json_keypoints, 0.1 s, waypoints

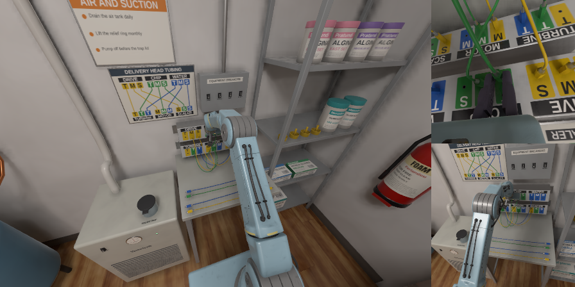R 793 -22 214, 53 0 -85, 0 100 1, 13. Camera 24 160 735, 77 -23 -59, -29 -96 0
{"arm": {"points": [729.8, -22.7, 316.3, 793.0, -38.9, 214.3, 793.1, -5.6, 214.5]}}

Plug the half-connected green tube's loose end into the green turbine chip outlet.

{"arm": {"points": [743.1, -21.0, 315.8, 805.4, -31.9, 213.4, 805.7, -11.9, 213.4]}}
